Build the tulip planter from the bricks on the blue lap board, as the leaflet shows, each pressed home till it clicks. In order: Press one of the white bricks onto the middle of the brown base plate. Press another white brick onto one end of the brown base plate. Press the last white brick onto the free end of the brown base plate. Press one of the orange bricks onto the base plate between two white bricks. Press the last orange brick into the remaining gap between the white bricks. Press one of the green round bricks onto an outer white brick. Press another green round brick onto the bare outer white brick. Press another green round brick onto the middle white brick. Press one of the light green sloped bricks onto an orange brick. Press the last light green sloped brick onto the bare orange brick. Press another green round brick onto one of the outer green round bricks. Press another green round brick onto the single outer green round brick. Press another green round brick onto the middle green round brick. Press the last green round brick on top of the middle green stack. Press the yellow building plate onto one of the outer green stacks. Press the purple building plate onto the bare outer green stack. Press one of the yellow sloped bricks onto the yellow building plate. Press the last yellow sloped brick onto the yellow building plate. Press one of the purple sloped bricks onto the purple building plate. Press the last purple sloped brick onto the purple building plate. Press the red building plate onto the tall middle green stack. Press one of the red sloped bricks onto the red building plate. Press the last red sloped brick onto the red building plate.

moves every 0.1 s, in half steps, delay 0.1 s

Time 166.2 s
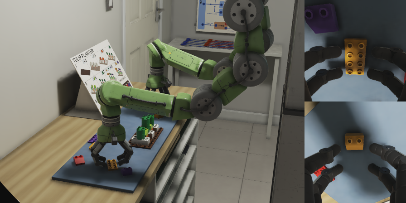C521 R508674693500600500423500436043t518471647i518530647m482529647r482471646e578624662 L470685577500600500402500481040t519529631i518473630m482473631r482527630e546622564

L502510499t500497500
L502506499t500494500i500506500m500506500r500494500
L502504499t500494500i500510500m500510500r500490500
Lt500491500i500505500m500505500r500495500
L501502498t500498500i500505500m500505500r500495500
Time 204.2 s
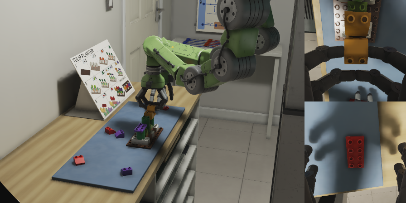C521 R514677716500600500544500590126t518428647i518573647m482573647r482428647e576611669 L504664659499600498403500525025t519521631i518480631m482495625r482507626e545613596

R501500498t500511500i500489500m500488500r500511500 L501508498
R501502498t500508499i500490499m500489499r500510499 L501508498502502499500
R501504498t500506499i500490499m500489499r500510499 L501504496502500499500
R501504498t500505500i500489500m500489500r500510500 L500502494
R501506498t500505500i500488500m500488500r500512500 L502502493
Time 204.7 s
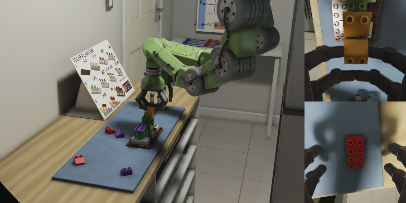C521 R514678716500600500544500590098t518443646i518557647m482555646r482443647e576611669 L504666659500600500403500526025t519521631i518480631m482495625r482507626e545614595

R502508499t500506500i500488498m500487496r500512499 L503502497
R502506499t500507500i500488495m500488493r500511496 L503504497
Rt500508500i500488489m500487487r500512490 L503508495
Rt500508499i500487486m500488487r500513485 L502514493
R501498498t500509495i500490489m500496493r500511488 L502518493
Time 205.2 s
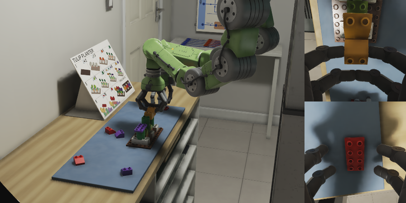C521 R515680716500600500544500590066t518454646i518535637m482533635r482464638e576611669 L504667659500600500403500526025t519522631i518480631m482495625r482507626e545614594

Rt500509492i500496494m500497496r500503494 L502520491
Rt500510488i500498498m500498499r500503498
Rt500511491i500498499m500500499r500499500
Rt500508499i500492497m500494497r500506497
Rt500496503i500499500m500499500r500501500
